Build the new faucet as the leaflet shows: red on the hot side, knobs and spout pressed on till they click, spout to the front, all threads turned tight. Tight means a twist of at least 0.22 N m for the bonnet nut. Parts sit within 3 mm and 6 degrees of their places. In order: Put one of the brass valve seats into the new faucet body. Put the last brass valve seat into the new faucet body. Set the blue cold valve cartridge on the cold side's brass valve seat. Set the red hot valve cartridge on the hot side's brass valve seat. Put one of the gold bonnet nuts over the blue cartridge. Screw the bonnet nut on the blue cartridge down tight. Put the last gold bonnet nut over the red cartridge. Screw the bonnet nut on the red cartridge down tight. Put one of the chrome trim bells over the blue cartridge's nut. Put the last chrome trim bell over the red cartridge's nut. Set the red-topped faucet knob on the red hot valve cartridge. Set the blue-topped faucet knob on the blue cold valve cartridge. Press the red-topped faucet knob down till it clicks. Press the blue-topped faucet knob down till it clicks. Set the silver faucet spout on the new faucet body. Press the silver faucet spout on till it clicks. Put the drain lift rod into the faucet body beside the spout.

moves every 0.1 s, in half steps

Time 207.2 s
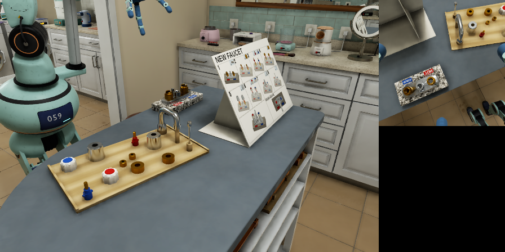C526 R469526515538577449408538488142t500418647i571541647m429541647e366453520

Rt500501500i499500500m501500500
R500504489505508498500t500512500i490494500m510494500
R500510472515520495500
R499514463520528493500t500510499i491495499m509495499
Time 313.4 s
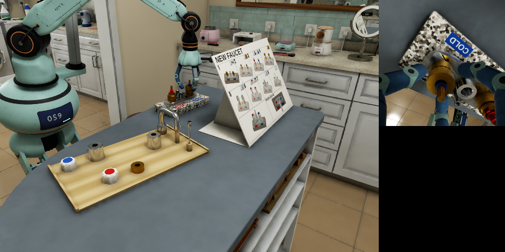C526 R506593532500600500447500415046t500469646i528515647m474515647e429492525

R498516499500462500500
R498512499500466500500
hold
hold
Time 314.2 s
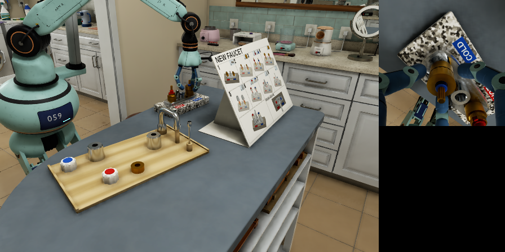C526 R506593533500600500467500406045t500469646i527515647m474515647e429492526

hold
hold
R500502500t500511500i490495500m509495500
R500504500t500506498i492495497m508495497
Rt500503500i496498500m504498500
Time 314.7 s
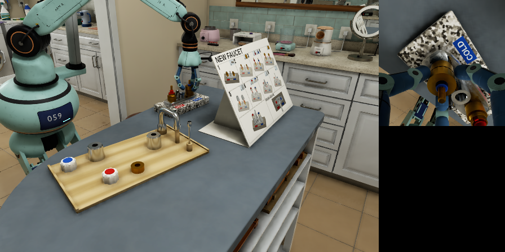C526 R506593533499600500467500406033t500476646i521512646m479512646e429492526

Rt500501500i498499499m502499499
Rt500512496i486492494m514492494
R500500500500502500500t500522490i474485484m526485484
R500500500500514500500t500526487i469482479m531482479
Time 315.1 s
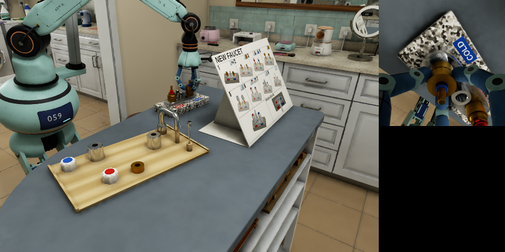C526 R506594533499600500465500406029t500477646i519511645m481511645e429492526

R500500500501528498500
R500498500501536498500t500524487m529482480
R500498500500534500500
R501498498500522500500i467486479m526480480
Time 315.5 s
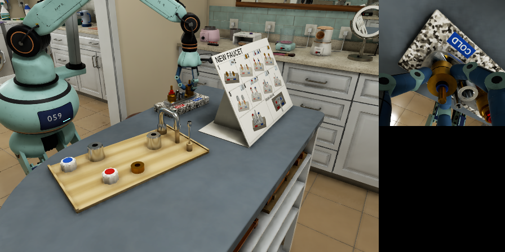C526 R506594533500600501444500417028t500478645i522507645m485514645e429492526

Ri466488480m525478481
hold
Ri466489480m524476481
R501498498500504500500
R501498498500512500500i465490479m523476480
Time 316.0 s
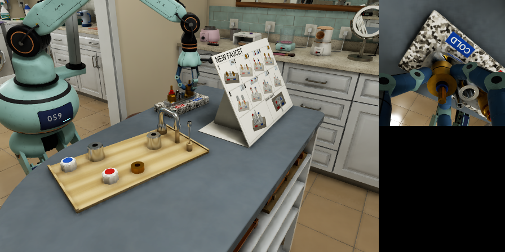C526 R506594533500600501441501419028t500478646i521508645m484514645e429491525

R501498498497520501500
R500498500497516501500i465491479m523475480
R500498500500508500500
Ri464493479m522473480
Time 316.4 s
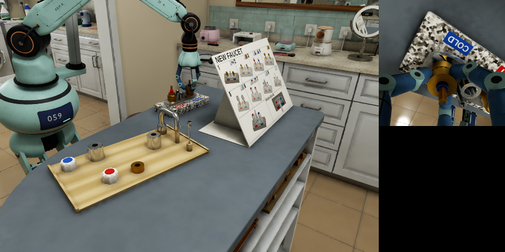C526 R506594533500600500435500424028t500478645i521507645m485515645e429492526

hold
Rt500519491i471491485m520480485
Rt500507498i490498497m506492497
Rt500499500i501500500m499500500
R501500498t500497500i502502500m497501500
Rt500496500i503503500m496502500
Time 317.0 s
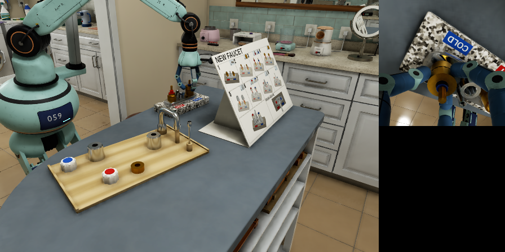C526 R506593533500600500435500424033t500475646i524507646m483516646e429492526

Rt500494500i504506500m492501500
Rt500494500i503506500m491500500
Rt500497501m494499501
Ri501503501m497499501
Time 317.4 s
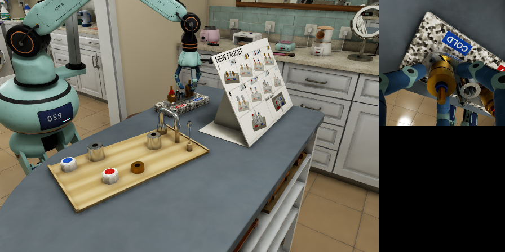C526 R506593533500600500434500425045t500469646i527514646m475516646e429492526

Ri500502501
hold
hold
R500462500t500496500i503502500m496502500
R498426493
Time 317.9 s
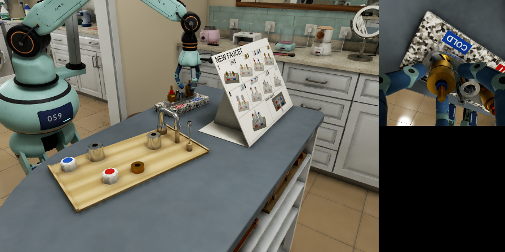C526 R506590533500600500434500425047t500468647i527516647m473516647e428490526

R489428460499502497500m497501500
R481450425498504495500
R478464406496502494500
R475474401494502493500
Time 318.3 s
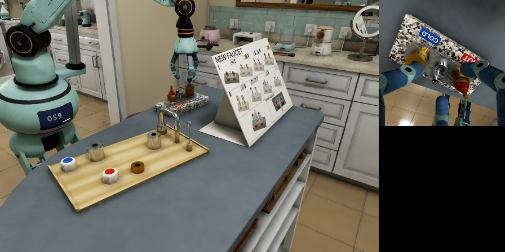C526 R503578519503600499433501426053t500465647i530517647m470517647e421482520

R473482400494500493500
R473484400494498493500
R474488398492498493500
R474492398489498494500
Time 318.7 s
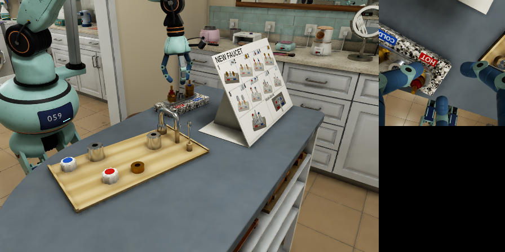C526 R497574496509599494434502425054t500465647i530517647m470517647e413476512

R474494398489496494500
R474496398489494494500
R474500398488494493500
R473502400488494493500
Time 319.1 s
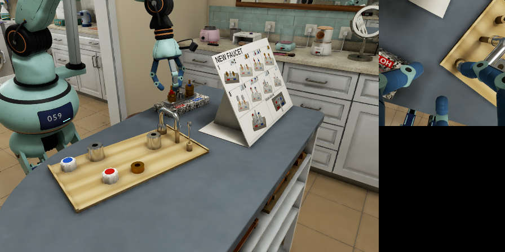C526 R491573473515598486436499423054t500465647i530517647m470517647e408474505

R473504400487494495500
R475508401487494495500
R476512399486494497500
R474514398488496498500
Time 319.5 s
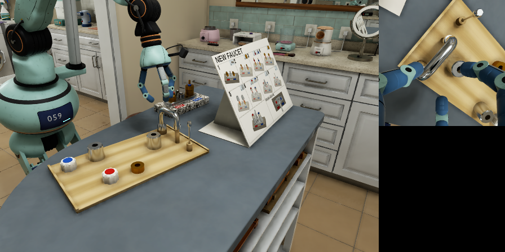C526 R486575451519596478440494420054t500465647i530517647m470517647e406474498

R474520398487496500500
R475524401487496500500
R476530404487496500500
R476536405487496500500
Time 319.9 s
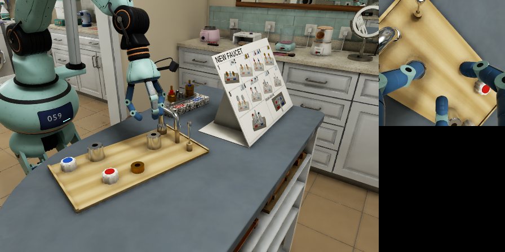C526 R480580428520594471442487419054t500465647i530517647m470517647e406479489

R477546412490496503500
R480556418492498504500
R486562439495500502500
R491558462497500503500
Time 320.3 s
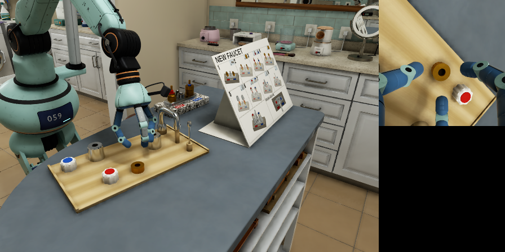C526 R476592411518592466444482419054t500465647i530517647m470517647e409488480

R496534483
hold
hold
hold
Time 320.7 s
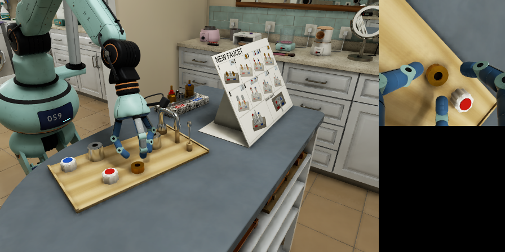C526 R475596409518592466444480419054t500465647i530517647m470517647e410491478

hold
hold
R502500501
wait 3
R496516488
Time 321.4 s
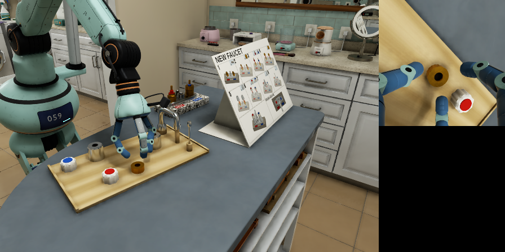C526 R475597408518592465444480419054t500465647i530517647m470517647e410491478

R491532478
R495534479
R500528487
R502520494
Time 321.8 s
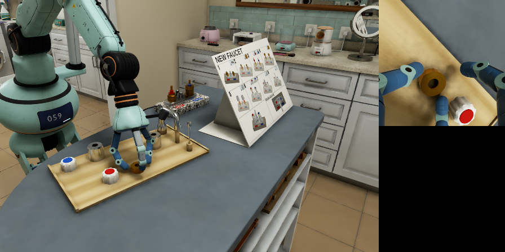C526 R475604405517592466444480419054t500465647i530517647m470517647e411495475

R502512494
hold
R500502500
hold
hold
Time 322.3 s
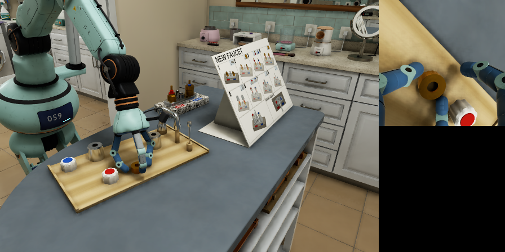C526 R475605404518592466444480419053t500465647i530517647m470517647e412497474

Rt500509500m505497501
Rm505497500
Rm506497500
Rm506497500
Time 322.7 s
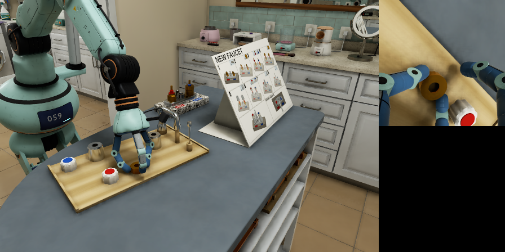C526 R475605404518592466444480419045t500473647i530517647m474515647e412497474

Rm506496499
Rm507495499
Rm508493497
Rm508492497
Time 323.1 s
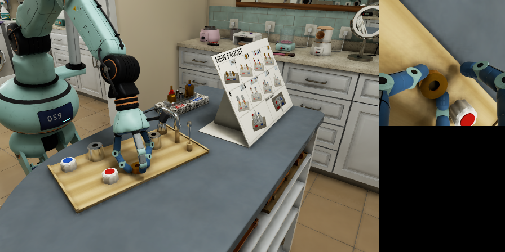C526 R475605404518592466444480419043t500472648i530517647m479514647e412497474

Rm506491497
Rm504491497
hold
hold
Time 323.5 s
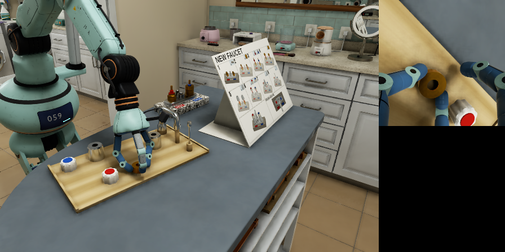C526 R475605404518592466444480419043t500470648i530517647m480512647e412497474

R502466511500496500500
R504434529500492500500
R507428556500486500500
R510440581500482500500
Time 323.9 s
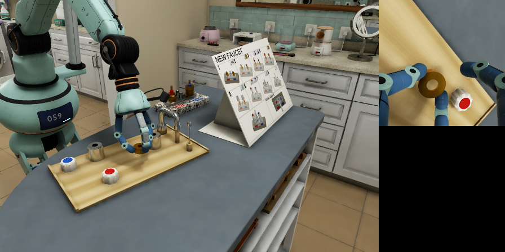C526 R476592413521592467451480415043t500470648i530517647m479511647e409488479

R512450592502478501500
R513458597504476501500
R513464597502474501500
R514468599501470503500
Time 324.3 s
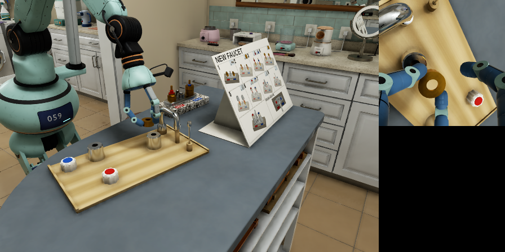C526 R479583435526592471468480407043t500470648i530517647m479511647e404477491

R513474601501470503500
R515476604502470501500
R515478604502468501500
R513480601502466501500
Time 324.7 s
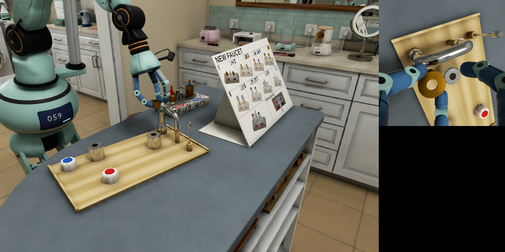C526 R482578457531592478491480402043t500470648i530517647m479511647e400470500

R513482603502466501500
R513484603503466499500
R515488604501466498500
R515490604501468498500
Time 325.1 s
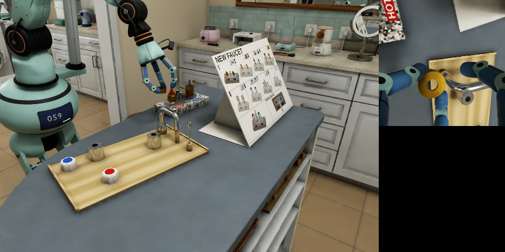C526 R485575480537592487516480403043t500470648i530517647m479511647e397465508

R515492604503468499500
R515494604503468499500
R515500604500468500500
R514506599502470501500
